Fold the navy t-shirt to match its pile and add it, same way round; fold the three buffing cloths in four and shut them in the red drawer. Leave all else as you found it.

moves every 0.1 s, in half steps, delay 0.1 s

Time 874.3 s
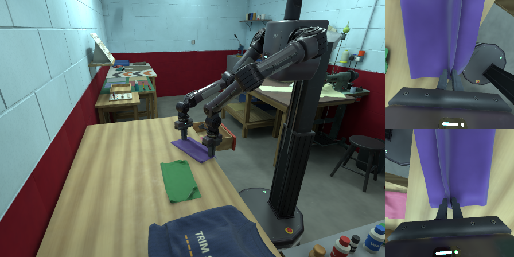C525 R485664562502600497421500439011e560572591 L525665512498600503579500561011e556544464

R508498503 L506502502
R511500506500500500518 L509502505500500500518
R512500507 L512502507
R512500507500500500526 L512502507500500500526
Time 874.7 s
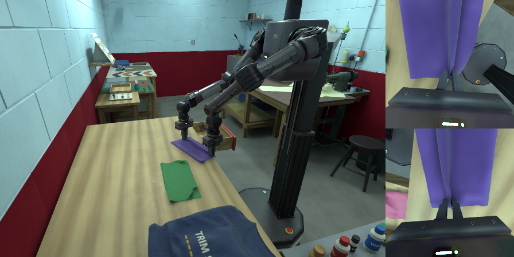C525 R486665563502600497421500439016e561572592 L526665512498600502579500561012e556544464

R511500506 L511502506
R511500506 L509500505
R511500506 L511500506
R511500506 L511502506
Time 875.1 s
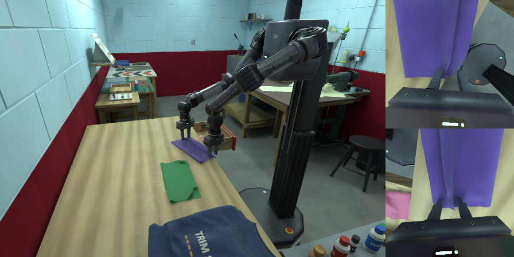C525 R488665564502600497421500439037e563574593 L527665514498600502579501561037e556544465

R509500505 L509502503
hold
hold
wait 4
L503490499
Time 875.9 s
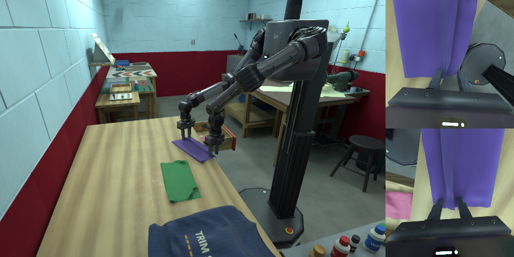C525 R489665565502600497421500439037e565575594 L528665514497600502579501561037e556545465

L505480498
L505466491
L506454485502500501500
L508456477511500506500
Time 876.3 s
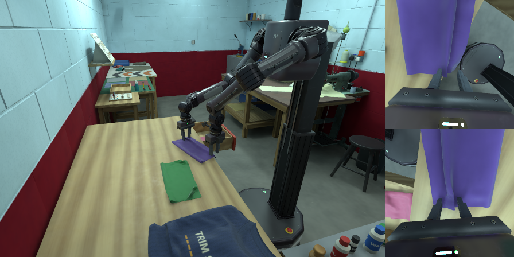C525 R489665565502600497421500439037e565575594 L529661514498600502579501561037e556542462

L515466471520502514500
L527474461525502518500
L534476455529502519500e564474396
L541480453529504519500e580482399
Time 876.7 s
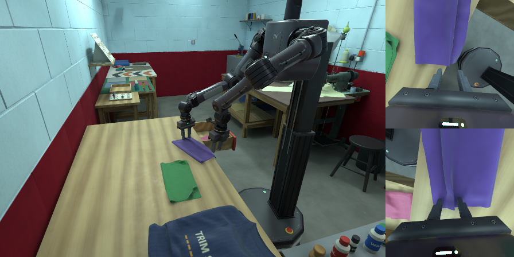C525 R488665565502600497421500439037e565575594 L532653507489598515580500560037e563536444

L541484451529504519500e601498405
L541490453529502519500
L536492454528500521500e597500440
L534494455528502521500e594504453
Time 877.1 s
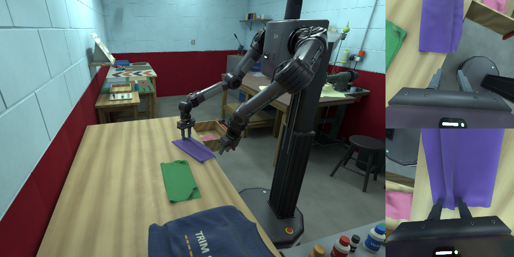C525 R489665565502600497421500439037e565575594 L540649496476590536581498558037e583534423

L533496457528502521500
L533496457528502521500
L532498459527502519500
L526498465524502517500e541508492
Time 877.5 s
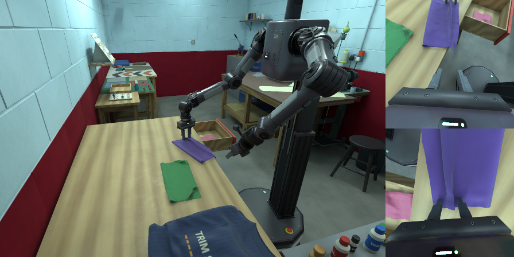C525 R489665565502600497421500439037e564575594 L548649486463576554582499557037e601534415

L523498472519502513500
L518498481512500509500
L508500490506500507500
L505500498
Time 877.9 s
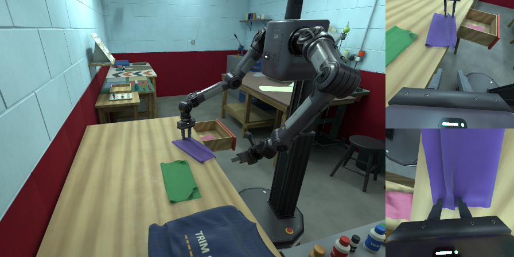C525 R489665565502600497421500439037e564575594 L553648479457563565583499556037e609535414

L502498501502500501500
hold
L501500503
hold
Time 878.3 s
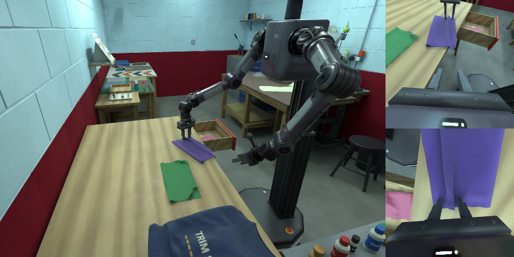C525 R489665565502600497421500439037e564575594 L553648479456561566583499556037e609536414

hold
L500498504
hold
L500500504
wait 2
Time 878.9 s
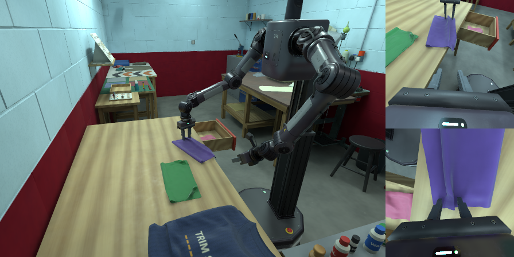C525 R489665565502600497421500439037e564575594 L553649479456561566583499556037e609536414

hold
R504498501 L495500507498500499497
R504494501500500500497 L487502517496500499496
R501490503502500501500 L476504530495498496500
R499488504 L466508541493498495497
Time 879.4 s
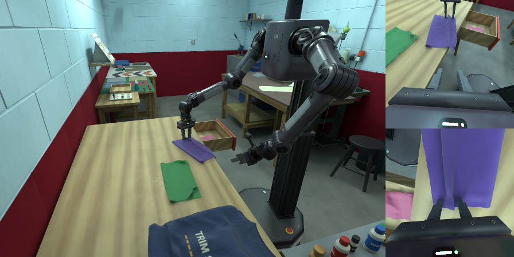C525 R489665565502600497421500439037e565575594 L551649481457562565583500556033e607536414

R499486502501500503500 L455510552491498495500
R499484502 L447512557488496493497
R496484499502500501497 L446514561488496493500
R493484495500500500500 L446514561490496492497
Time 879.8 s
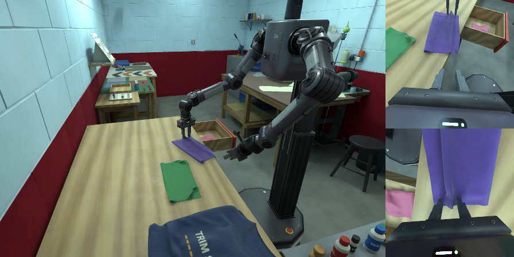C525 R488662565501600499421500439034e566576594 L542652491458568560582500558027e599541418

R494488493500500500497 L450514556490496492500e439520537
R497494497 L456510550489498494497
R500502500500500500497 L463508542491498495500
R504510501 L467508537493498495497
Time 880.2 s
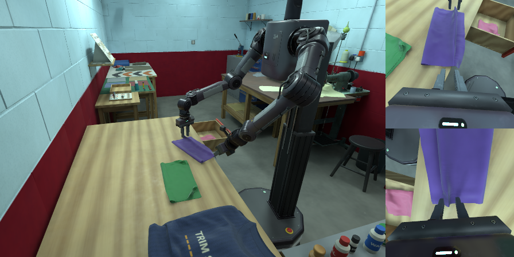C525 R487660564501600499421500439028e564575593 L530655503461575554580499559021e587546426

R504514501500500500497 L476506530493498495500
R502516501 L483504524494498498497
R502514501499500502497 L489502513
R504508501 L495500509498500499497
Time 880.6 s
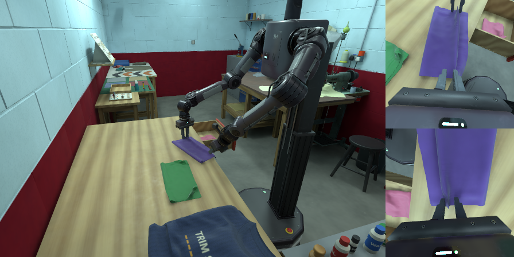C525 R487663564502600499421501439022e563574593 L524657510462578549579500561015e581548431

R503502503
R504500501500500500497 L501498503500500500497
hold
L502500501500500500497
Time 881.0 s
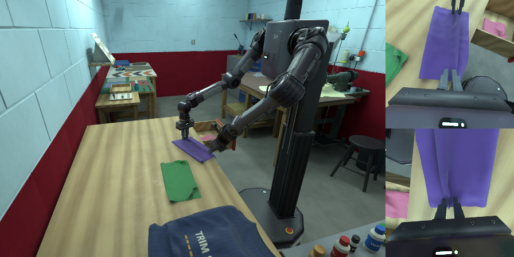C525 R487665564501600499421500439016e563574593 L523657511463579549579500561008e581549432

hold
hold
L502498501
R502496501 L503498499
hold
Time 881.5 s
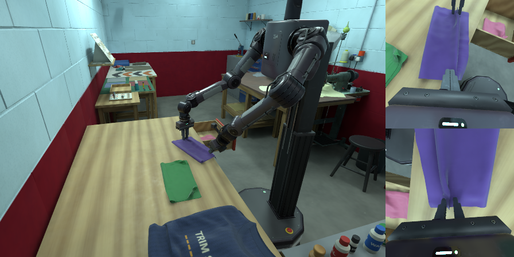C525 R487665564501600499421500439016e563574593 L523657511463579549579500561000e581549432

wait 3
R503500503
R503502503
R502502501
hold
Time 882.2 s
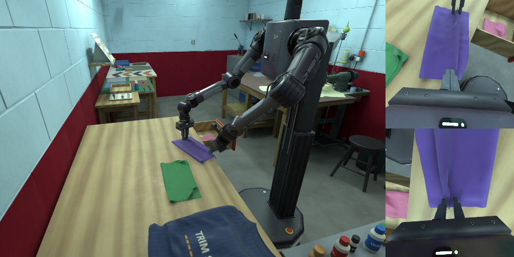C525 R486665564501600499421500439016e562573592 L523657510463579549579500561000e581549432

R504502501
hold
hold
R504502501500500500509
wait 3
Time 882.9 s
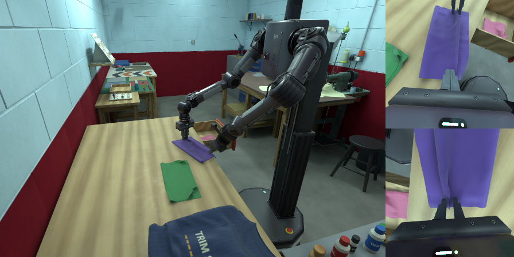C525 R486665564501600499421500439016e562573592 L523657510463579549579500561000e581549432

hold
R504504501
hold
R504502501
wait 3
R504504501
hold
hold
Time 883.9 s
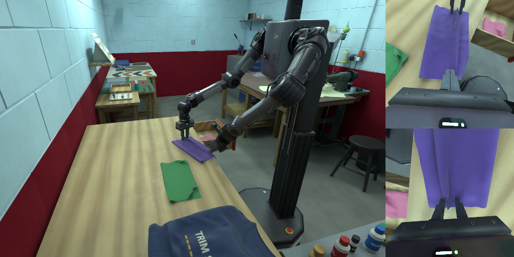C525 R486665564501600499421500439024e562573592 L523657510463579549579500561000e581549432

R504502501
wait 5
R504504501
hold
hold
R504502501
hold
hold
hold
hold
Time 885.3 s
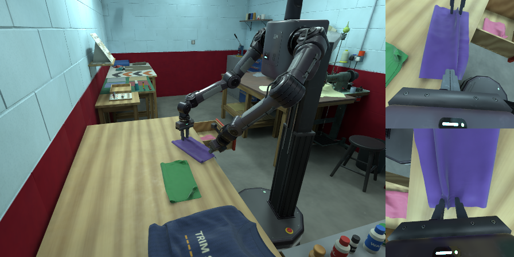C525 R486665563501600499421500439024e562573592 L523657511463579549579500561000e581549432

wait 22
R505502504498500499507
R509502505
R512502507500500500514
R512502509
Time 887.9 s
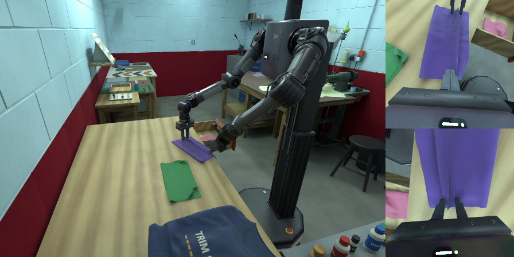C525 R487665564501600499421500439025e562573593 L523657510463579549579500561000e581549432

R512502509
R512500509
R511500506
hold
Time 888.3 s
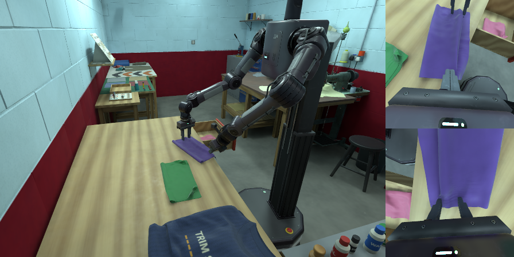C525 R488665565501600499421500439038e564575594 L523657510463579549579500561000e581549432

R506500502
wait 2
L502504501
L502510501
L503518503
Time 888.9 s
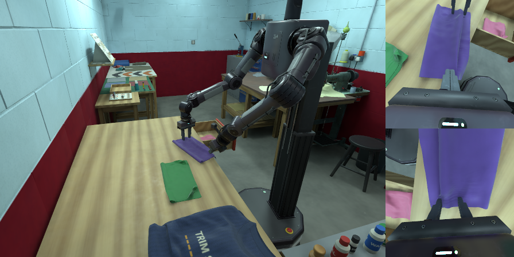C525 R488665565501600499421500439038e565575594 L523657510463579549579500561000e581549432

L504524506
L506524507
L508516507
L512510509
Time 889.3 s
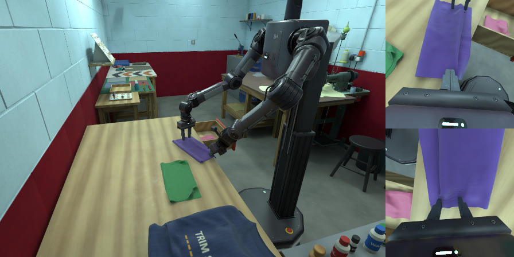C525 R488665565501600499421500439038e565575594 L524662511463579549579500561000e580552435

L516504510
L520502514
L522502515e496502505
L522502515
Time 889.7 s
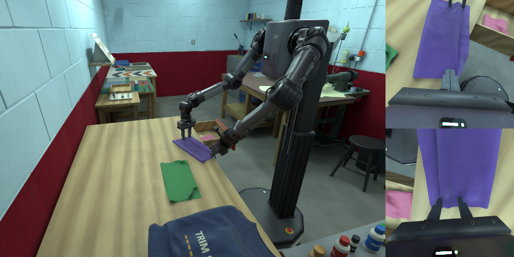C525 R489665565501600499421500439038e565575594 L526663513462579549579500561000e581553435

L519502513
L513500511
L508498507
hold
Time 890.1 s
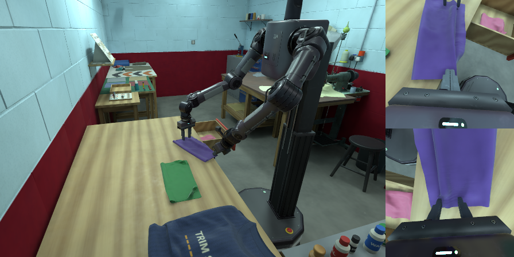C525 R489665565501600499421500439038e565575594 L530664516463579549579500561000e581554436

L504500501
hold
hold
hold
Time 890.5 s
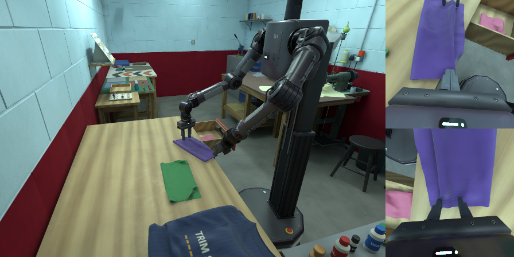C525 R489665565501600499421500439038e565575594 L530664516463579549579500561000e581554436

hold
hold
hold
hold
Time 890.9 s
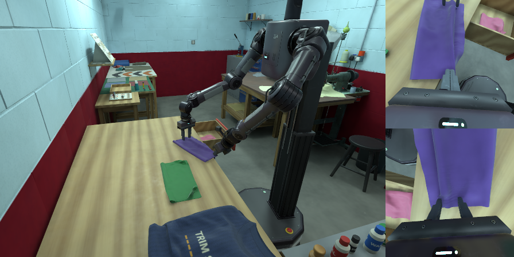C525 R489665565501600499421500439038e565575594 L530664516463579549579500561000e581554436

R504494501 L501488498500500500528
R504486501 L502478494
R501474503 L504470489497500501500
R499462502 L507470488494500504500
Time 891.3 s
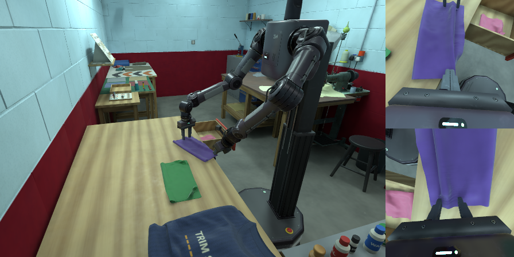C525 R489664565501600499421500439039e566576594 L530662515463579549579500561000e582553434

R502458501 L508480490486502510500
R505460498498500499500 L513494494476506514500
R512468490494500498500 L513500498470506519500
R520476480490500498497 L518500502470506519500e488506515
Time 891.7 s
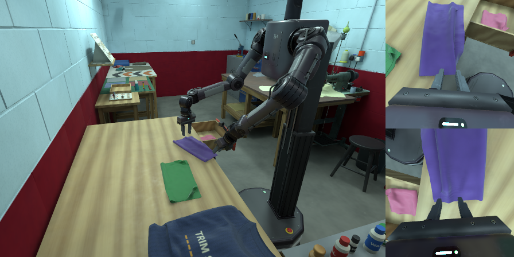C525 R489656565501600498421500439039e568577595 L532658513458581541580512559028e583550432

R533482469488500498500 L525500503470504519500e487510519
R542484460490502498500 L525500503469504521500e488514521
R548488451490502498500 L525500503470506519500e487516525
R548492451488500498497 L521498501470506519500
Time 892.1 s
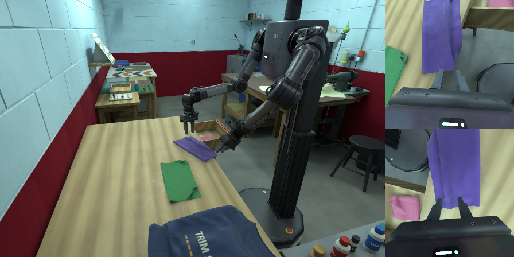C525 R495652559502600491420496440036e575581591 L536658513448582524579536550028e580552435

R544496455488500498500 L516498502472506519500e488524532
R543498458489502496497 L513502505472506519500e491530537
R540500459489502496500 L511506506470504519500e489536547
R540502461488500498497 L507508509470504519500e487536559
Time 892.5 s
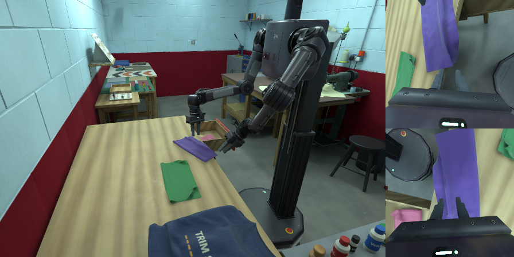C525 R505651548504598482420492441030e583584586 L540658514437577509574557536028e578557442

R539504463488500498500 L506510513470506519500e488536568
R536506464490500498497 L503510514472506519500e491534571
R533508469492500499500 L503510514477504517500e496532563
R526508475492502499497 L500508511481502512500e503526550
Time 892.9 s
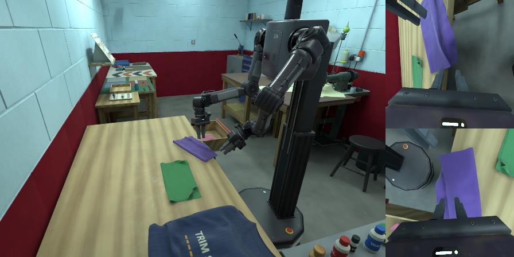C525 R513652540506596474419489442024e590585582 L541660516427568495566573518028e575565456

R517506483 L500504506486502508500e507518532
R510502489496500499497e494500504 L502502505492502505500
R508502496 L502502501497500503500
R503500499500500500497
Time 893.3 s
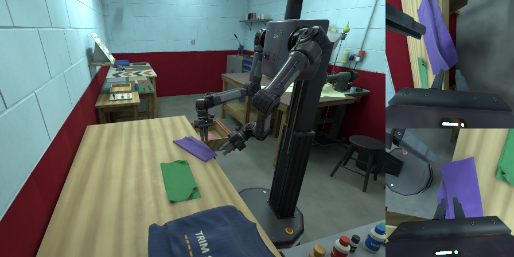C525 R517653536506595470419487443018e592586582 L541662517422562489561579509028e575569465

L502498501
R502498501500500500497
hold
R502498501500500500497
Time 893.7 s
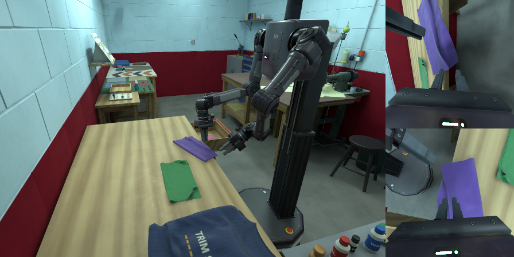C525 R517653535506595470419487443012e592586582 L541662518422561489561579509028e575569465

hold
R502498501500500500497
hold
L502498501500500500517
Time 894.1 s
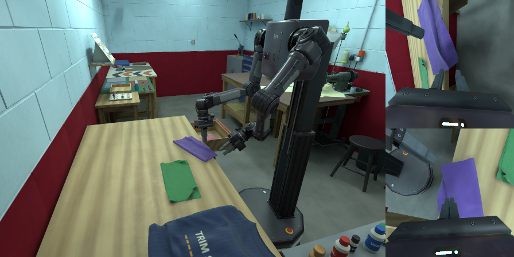C525 R517653535506595470419487443000e592586582 L540662518422561489561579509028e575569465

L498504499
L496510501e519514494
L489518500e531520492
L483524500e532522495
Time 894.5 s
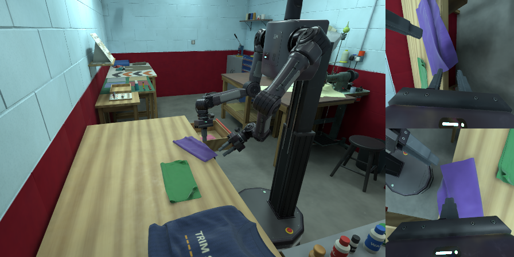C525 R517653535506595470419487443000e592586582 L539664518422562489561579509042e577570465

L477520498e528518493
L475510497e518510492
L472502496
L470500495
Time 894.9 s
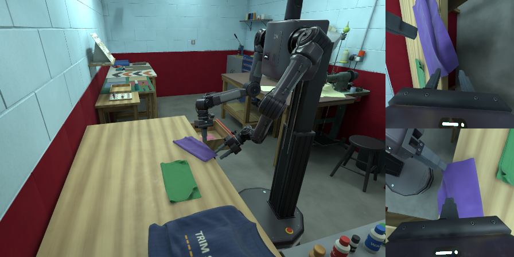C525 R517653535506595470419487443000e592586582 L534667517422562489561579509045e582574464

L475500497
L482500498
L492498499
hold
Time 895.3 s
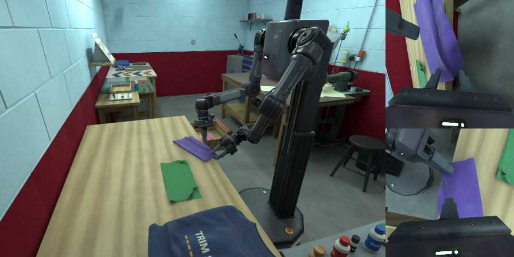C525 R517653535506595470419487443000e592586582 L528668516422562489561579509045e582574463

hold
L502498501500500500497
L502498501500500500496
hold
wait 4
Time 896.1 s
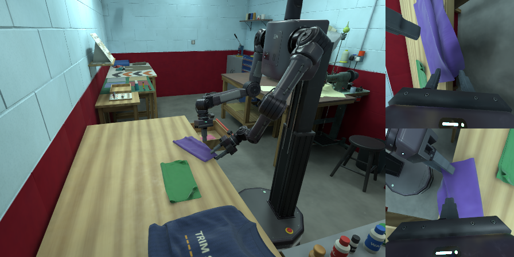C525 R517653535506595470419487443000e592586582 L528667516422562489561579509045e582574462

L502500501500500500497
hold
L502498501500500500497
hold
